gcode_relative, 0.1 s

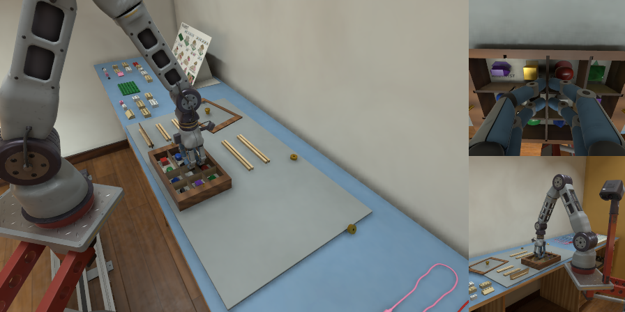R 567 -299 816, 1 2 -100, -70 -72 -2, 2, tips 18 -8 147, 18 10 147, -18 9 147, -18 -9 147. Base. Camera -75 -573 1402, 76 15 -63, 19 -98 0

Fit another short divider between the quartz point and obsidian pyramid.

G91 G1 X-0.1 Y0.1 Z1.5 A0.0 B0.0 C0.0 S1.4
M100 (thumb) -0.1 -1.2 -0.4
M100 (index) 0.0 1.2 -0.3
M100 (middle) 0.0 1.2 -0.3
M100 (ring) 0.0 -1.2 -0.3
